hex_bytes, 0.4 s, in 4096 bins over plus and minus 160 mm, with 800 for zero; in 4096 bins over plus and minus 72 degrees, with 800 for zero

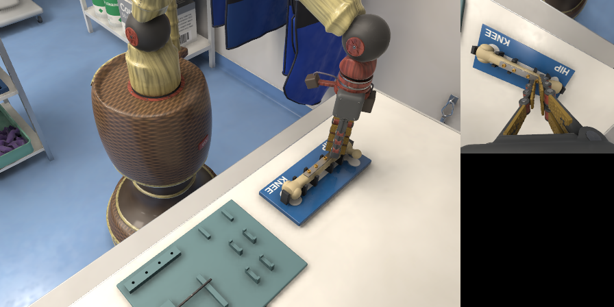R 242 653 653, 0 100 0, 32 0 95, 7. Base. Camera 730, 0 72 70, 100 0 0

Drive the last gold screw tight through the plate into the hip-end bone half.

8097D47F77FC801BC4D54800800800
